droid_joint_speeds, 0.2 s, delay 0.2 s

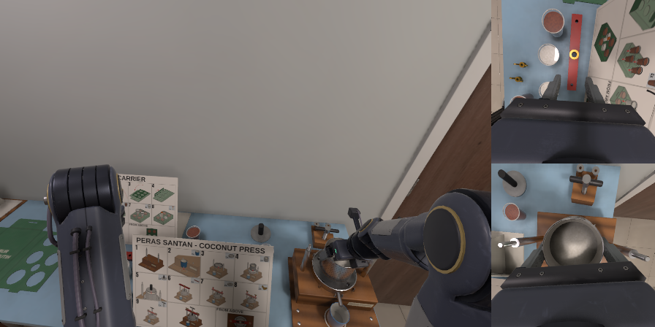R joints -43 28 -60 122 34 22 -52, 442 -249 189, 35 6 -93, 17 -99 0, 100. L joints 5 43 -42 83 -9 40 65, 467 545 142, -1 34 -94, 100 3 -1, 47. Torso joints 573. Base. Camera 61 9 803, 80 8 -59, 10 -100 0

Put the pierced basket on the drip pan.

[0.00, 0.00, 0.00, 0.00, 0.00, 0.00, 0.00, 0.19, 0.21, 0.26, 0.09, -0.13, 0.07, -0.18, -0.03, 0.57, 0.000, 0.000, 0.000, 0.00]
